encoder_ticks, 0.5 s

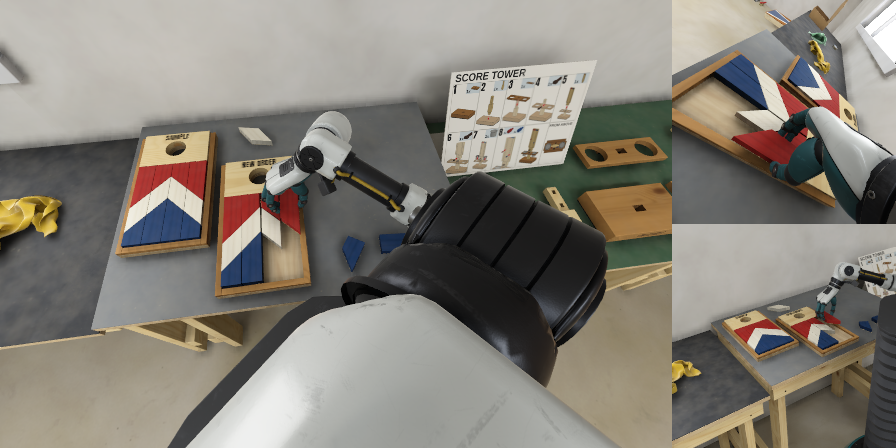R joints -4 36 118 58 -77 -33, 386 -275 61, 0 0 -100, 64 77 0, 40, tips 15 19 124, 24 74 126, 6 74 125, -10 43 56, -22 42 51. Torso joints 422. Base. Head -48 60. Camera 37 -55 667, 33 -37 -87, -74 -67 0
2000,2457,3393,2704,1174,1677,40,15,19,124,24,74,126,6,74,125,-10,43,56,-22,42,51,422,0,0,2048,1502,2731

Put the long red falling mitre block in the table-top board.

2014,2441,3346,2729,1192,1620,25,16,34,121,23,66,124,7,66,123,-10,43,56,-21,42,51,422,0,0,2048,1502,2731
